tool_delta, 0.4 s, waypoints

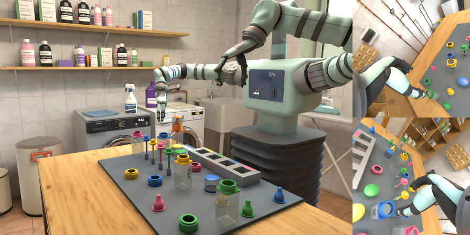R -61 218 1104, 0 100 0, -9 0 -100, 63, tips 13 2 104, 18 77 106, 3 79 105. L 156 40 717, 0 100 0, 96 0 29, 62, tips 13 -3 105, 18 -77 106, 3 -78 105. Base. Camera 1284, 0 19 98, 100 0 0

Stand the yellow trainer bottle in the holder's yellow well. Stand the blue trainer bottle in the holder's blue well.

R504482541500500468483t500508500i500494500m500495500 L540474549501500534490t499497500i500505500m500505500 B500500500
